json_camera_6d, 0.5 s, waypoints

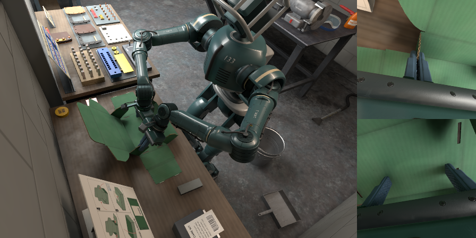R -168 22 1067, -14 63 76, -50 -71 50, 109. L -155 117 924, -55 70 45, -49 -71 51, 3. Base. Camera 1647, 13 -63 -77
{"right": {"position": [-0.168, 0.022, 1.067], "rotation": [-0.853, 0.312, -0.418, -0.503, -0.707, 0.498], "gripper": 0.109}, "left": {"position": [-0.155, 0.117, 0.924], "rotation": [-0.678, -0.058, -0.733, -0.487, -0.711, 0.507], "gripper": 0.003}, "base": [0.000, 0.000, 0.000]}

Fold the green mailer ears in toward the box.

{"right": {"position": [-0.172, 0.029, 1.079], "rotation": [-0.863, 0.299, -0.407, -0.485, -0.716, 0.503], "gripper": 0.110}, "left": {"position": [-0.136, 0.122, 0.954], "rotation": [-0.693, -0.060, -0.718, -0.471, -0.717, 0.515], "gripper": 0.000}, "base": [0.000, 0.000, 0.000]}
